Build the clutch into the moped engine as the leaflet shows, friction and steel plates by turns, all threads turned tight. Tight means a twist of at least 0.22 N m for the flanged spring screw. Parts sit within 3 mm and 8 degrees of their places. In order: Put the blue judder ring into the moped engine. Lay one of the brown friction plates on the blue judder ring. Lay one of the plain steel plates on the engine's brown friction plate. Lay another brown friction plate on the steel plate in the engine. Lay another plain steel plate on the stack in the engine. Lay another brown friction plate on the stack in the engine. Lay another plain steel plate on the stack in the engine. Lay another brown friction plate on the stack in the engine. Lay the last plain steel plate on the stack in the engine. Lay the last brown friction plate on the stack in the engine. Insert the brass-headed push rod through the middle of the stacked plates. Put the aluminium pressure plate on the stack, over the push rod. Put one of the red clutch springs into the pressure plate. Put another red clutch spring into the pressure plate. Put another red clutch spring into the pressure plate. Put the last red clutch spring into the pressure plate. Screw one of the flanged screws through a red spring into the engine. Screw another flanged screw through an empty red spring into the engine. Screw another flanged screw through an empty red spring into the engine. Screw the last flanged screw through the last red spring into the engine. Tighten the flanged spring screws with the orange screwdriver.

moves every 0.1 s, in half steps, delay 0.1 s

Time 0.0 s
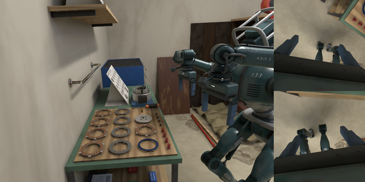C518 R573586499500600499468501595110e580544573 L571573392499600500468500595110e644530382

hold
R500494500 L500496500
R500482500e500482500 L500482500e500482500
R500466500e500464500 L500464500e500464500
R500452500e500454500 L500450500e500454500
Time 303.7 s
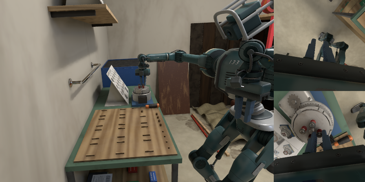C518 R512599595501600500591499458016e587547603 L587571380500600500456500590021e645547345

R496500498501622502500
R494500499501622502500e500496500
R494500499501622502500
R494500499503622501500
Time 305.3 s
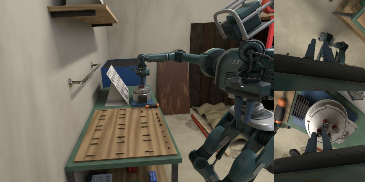C518 R512599595501600500436500577016e586546603 L587571380500600500456500590021e645547345

hold
hold
R498498501500500500500
hold
hold
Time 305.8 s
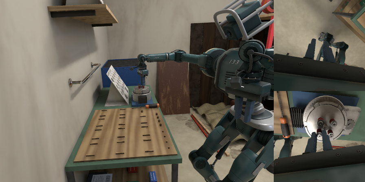C518 R512599595501600500465500594016e586546603 L587571380500600500456500590021e645547345

R498500501500450500510
R498500501498400501505
R500500500498378501500
R502502499498378501500
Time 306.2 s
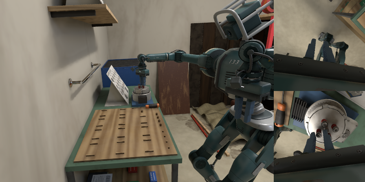C518 R511599595500600500427500568021e586546603 L587571380500600500456500590021e645547345

R500502500500378500500e502494499
R500500500498376501500
R500498500498376501500
R501500502500378500500
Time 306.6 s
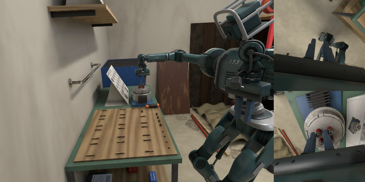C518 R512599595500600500401500484021e587546603 L587571380500600500456500590021e645546345

R500500500500378500500
R499500498498378501500
R500500500498378501500
R501500502500378500500
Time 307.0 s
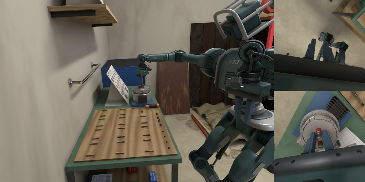C518 R512599595500600500451500413021e587547603 L587571380500600500456500590021e645547345

R500500500500378500500e499494498
R500500500498378501500
R500498500498378501500
R501500502499378498500
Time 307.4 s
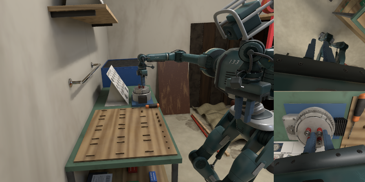C518 R512599595500600500537500407021e587546603 L587571380500600500456500590021e645547345

R500500500499378498500
R499502498498378501500
R500500500498378501500
R500500500498378501500e502492499
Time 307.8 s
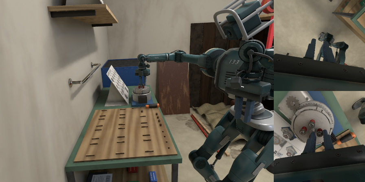C518 R512599595500600500598500482021e587547603 L587571380500600500456500590021e645547345

R500500500500376500500
R499498498498376501500
R500500500499378498500
R500502500499378498500
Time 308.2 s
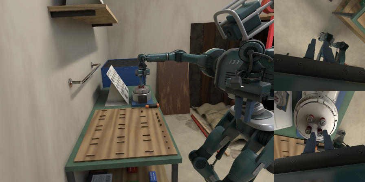C518 R512599595500600500582500558021e587546603 L587571380500600500456500590021e645547345

R500500500498378501500
R500500500498386501500
R501500502500428500500
R500500500500482500490
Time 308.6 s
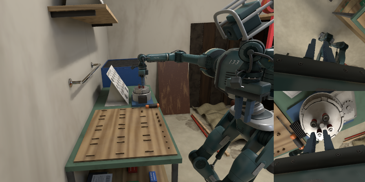C518 R512600595500600500509500600021e587547603 L587571380500600500456500590021e645547345

R500500500500546500500
R500500500500594500500
R500500500502618499500e499494498
R499500498502622499500
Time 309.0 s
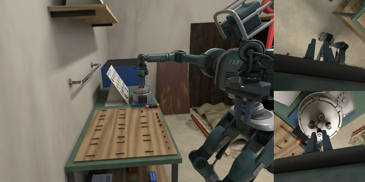C518 R512599595500600500551500586016e587547603 L587571380500600500456500590021e645547345

R499500498502622499493
R499500498500622500500
R499500498501622502504
R499500498503622501500
